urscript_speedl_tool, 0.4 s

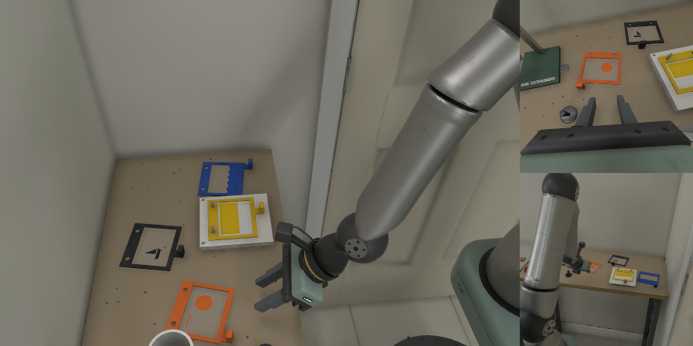R 9 722 430, -66 75 2, 4 0 100, 38. Base. Camera 773, 0 70 71, 100 0 0

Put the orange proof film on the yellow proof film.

speedl(in_tool([0.058, -0.132, 0.061, -0.22, 0.00, 0.23]), a=5)
rq_move(166)
set_base([0.000, 0.000, 0.000])
